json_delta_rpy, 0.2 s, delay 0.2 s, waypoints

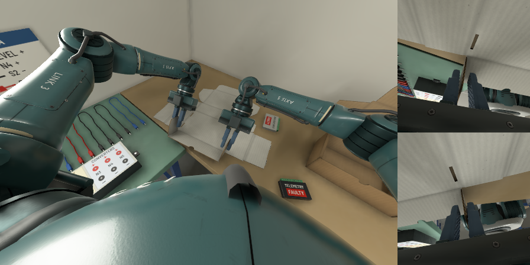R 384 -16 50, -59 18 -78, -28 -96 -1, 14. L 445 199 49, -59 18 -79, -28 -96 -1, 16. Base. Head 14 52. Camera 103 18 460, 60 15 -78, 24 -97 0

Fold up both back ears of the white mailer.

{"right": {"position": {"x": 0.4, "y": 0.5, "z": -0.5}, "rotation": {"roll": 0.4, "pitch": -0.1, "yaw": 0.1}, "grip": 0.54}, "left": {"position": {"x": 1.3, "y": 1.5, "z": 0.0}, "rotation": {"roll": -0.3, "pitch": 0.2, "yaw": 0.5}, "grip": 0.54}, "base": {"forward": -0.1, "left": 0.1, "turn_left": 0.0}}
